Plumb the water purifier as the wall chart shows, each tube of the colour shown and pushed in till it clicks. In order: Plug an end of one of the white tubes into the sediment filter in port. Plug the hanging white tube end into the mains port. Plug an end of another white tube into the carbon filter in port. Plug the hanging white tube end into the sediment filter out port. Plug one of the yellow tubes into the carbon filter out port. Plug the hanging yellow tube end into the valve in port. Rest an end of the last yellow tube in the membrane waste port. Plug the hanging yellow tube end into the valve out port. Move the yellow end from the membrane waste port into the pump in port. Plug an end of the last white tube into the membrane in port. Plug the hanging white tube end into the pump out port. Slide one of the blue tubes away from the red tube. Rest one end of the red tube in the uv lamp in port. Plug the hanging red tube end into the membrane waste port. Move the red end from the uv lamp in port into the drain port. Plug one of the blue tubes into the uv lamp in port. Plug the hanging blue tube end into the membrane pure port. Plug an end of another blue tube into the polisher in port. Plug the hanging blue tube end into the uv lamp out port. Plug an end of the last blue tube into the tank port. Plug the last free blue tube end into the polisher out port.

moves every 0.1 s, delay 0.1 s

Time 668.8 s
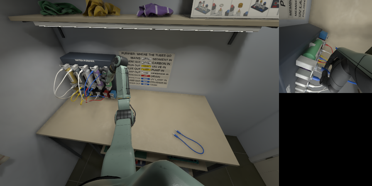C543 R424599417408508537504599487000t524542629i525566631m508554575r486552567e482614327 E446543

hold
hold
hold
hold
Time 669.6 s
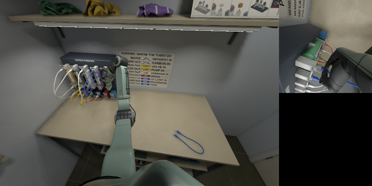C543 R424600417408508537504599487000t525543628i525567631m508554575r486552567e482615326 E446543

hold
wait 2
R500500497
R499500493
R499500494t504526483i506477484
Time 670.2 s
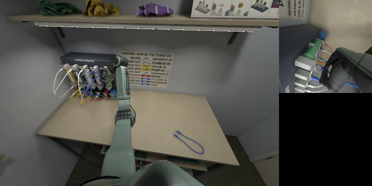C543 R424600416408508538504599487000t526543628i525567631m508554575r486552567e482615326 E446543

Rt503523486i505480487m500501499r500501499
Rt503519489i504483490m500501498r500501498
Rt502515492i503487493
Rt502514493i502489494
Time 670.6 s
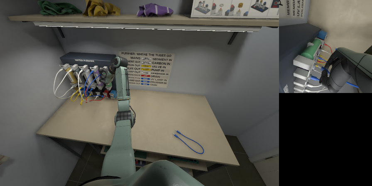C543 R424600415408508537504599487000t526542629i525567631m508555574r486552566e482616325 E446543

Ri501488493m500500501r500500501
Ri500487492
hold
hold
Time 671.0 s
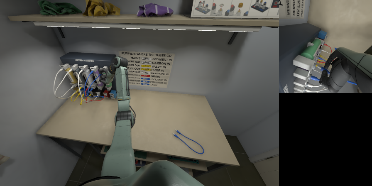C543 R424600415408508537504599487000t525542629i529567632m508555575r486552567e482616325 E446543

Ri498486491m500499501
hold
hold
hold
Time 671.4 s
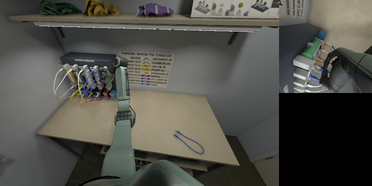C543 R424600415408508537504599487000t525542629i529567631m508554575r486552567e482616325 E446543

hold
hold
hold
hold
